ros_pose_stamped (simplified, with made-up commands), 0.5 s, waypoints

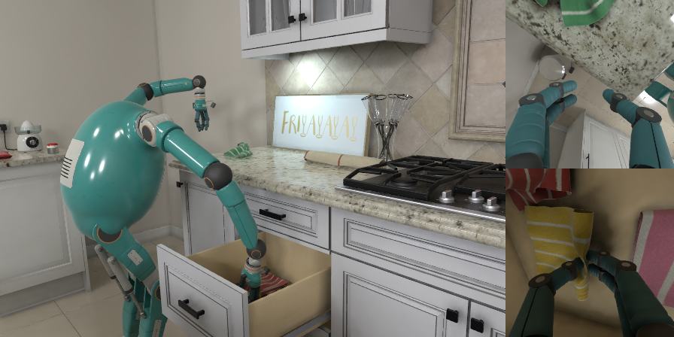R 241 -500 466, -2 28 -96, 5 -96 -28, 0, tips 0 -15 145, 12 1 146, -12 2 146. L 503 222 1058, 0 -1 -100, -82 -58 0, 38, tips 0 28 145, 12 -27 147, -12 -27 147. Base. Camera -569 -1666 1242, 58 79 -19, 80 -60 -3
right_pose: {position: {x: 0.2414, y: -0.5003, z: 0.4661}, orientation: {x: -0.989, y: -0.028, z: 0.008, w: 0.142}}
right_gripper: {position: 0.0000}
right_thumb: {thumb_x: 0.0000, thumb_y: -0.0154, thumb_z: 0.1450}
right_index: {index_x: 0.0115, index_y: 0.0008, index_z: 0.1458}
right_middle: {middle_x: -0.0115, middle_y: 0.0023, middle_z: 0.1461}
left_pose: {position: {x: 0.5033, y: 0.2223, z: 1.0578}, orientation: {x: 0.888, y: -0.460, z: 0.002, w: 0.003}}
left_gripper: {position: 0.0379}
left_thumb: {thumb_x: 0.0000, thumb_y: 0.0281, thumb_z: 0.1454}
left_index: {index_x: 0.0115, index_y: -0.0269, index_z: 0.1467}
left_middle: {middle_x: -0.0115, middle_y: -0.0269, middle_z: 0.1467}
base: {forward: 0.0000, left: 0.0000, turn_left: 0.000}

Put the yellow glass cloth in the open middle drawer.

right_pose: {position: {x: 0.2435, y: -0.5118, z: 0.4556}, orientation: {x: -0.990, y: -0.028, z: 0.009, w: 0.140}}
right_gripper: {position: 0.0002}
right_thumb: {thumb_x: 0.0000, thumb_y: 0.0052, thumb_z: 0.1355}
right_index: {index_x: 0.0115, index_y: -0.0138, index_z: 0.1382}
right_middle: {middle_x: -0.0115, middle_y: -0.0128, middle_z: 0.1384}
left_pose: {position: {x: 0.5034, y: 0.2226, z: 1.0579}, orientation: {x: 0.888, y: -0.460, z: 0.002, w: 0.003}}
left_gripper: {position: 0.0373}
left_thumb: {thumb_x: 0.0000, thumb_y: 0.0282, thumb_z: 0.1454}
left_index: {index_x: 0.0115, index_y: -0.0270, index_z: 0.1467}
left_middle: {middle_x: -0.0115, middle_y: -0.0270, middle_z: 0.1468}
base: {forward: -0.0009, left: -0.0003, turn_left: 0.000}
